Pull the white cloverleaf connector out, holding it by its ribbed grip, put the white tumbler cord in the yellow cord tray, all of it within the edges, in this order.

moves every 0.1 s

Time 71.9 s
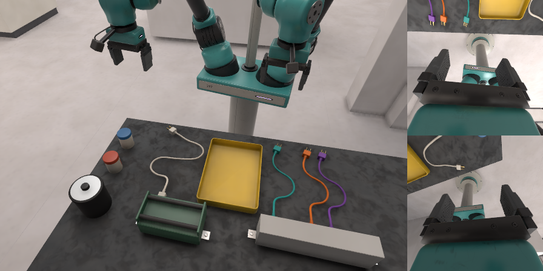C546 R445600422500600500407500536094 L553602398500600500407500537094

L500500500500500500460
R497500501 L497502498500500500460
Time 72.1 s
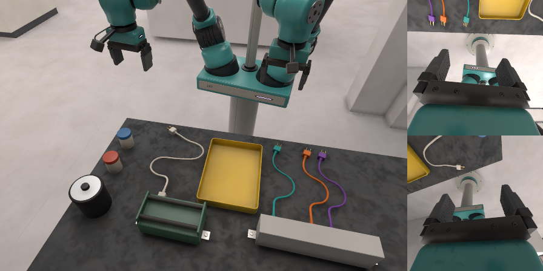C546 R445600422500600500407500536094 L553602398500600500407500537094

R491500504 L491505496499500500460
R482500507 L481510492497499501500
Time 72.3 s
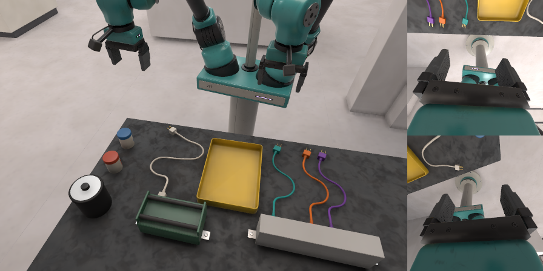C546 R442600423500600500407500536094 L551604397500600498407500537094

R473500511 L471515487495498502500
R468500513 L463520483494498502460
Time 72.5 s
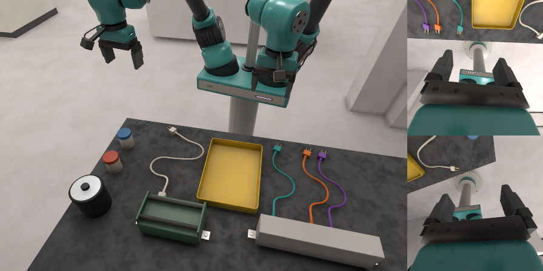C546 R436600425500600500407500536094 L544608394498600495407500536077

R466500514 L458522482494498502462
R465500513 L456523481494498502500
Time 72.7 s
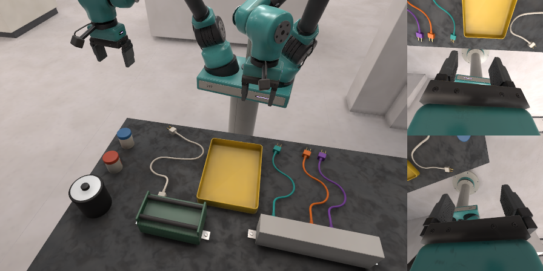C546 R428600428500600500407500536094 L534613390497599490406501534059

R466500513 L455523480493498502500
R472500511 L454524479493498502500
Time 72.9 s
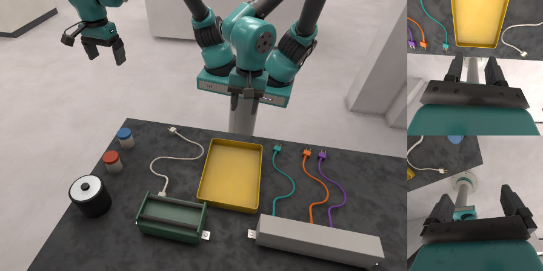C546 R421600431500600500407500536094 L524618385496599485406501533044

R480500508 L454523480493498503500
R489500505 L455523480493497503500
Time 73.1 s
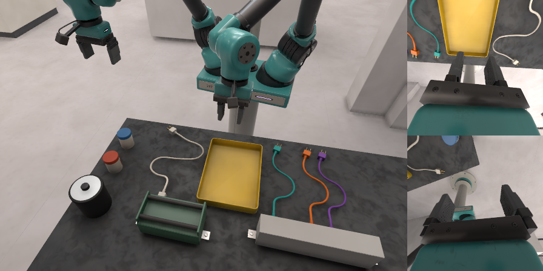C546 R418600432500600500407500536094 L515622381495598480405501531044

L455523480493497502500
L455524479493498502500
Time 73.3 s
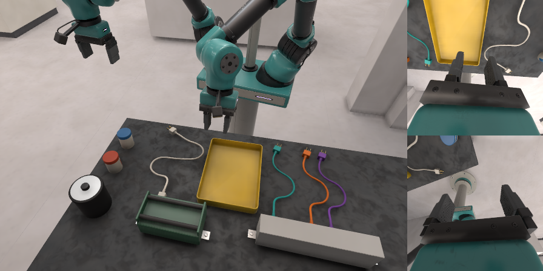C546 R417600433500600500407500536094 L507626378494597477404501529044

L455523480492498503500
L456524480492498503500
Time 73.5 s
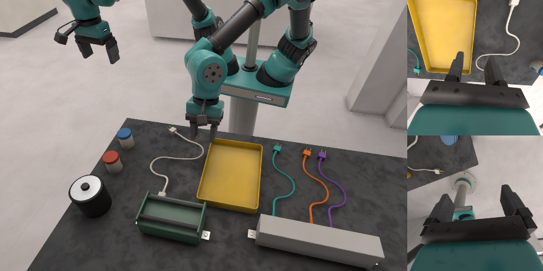C546 R417600433500600500407500536094 L495633372493595470404501527044

L456524479493498502500
L459526478493498502500
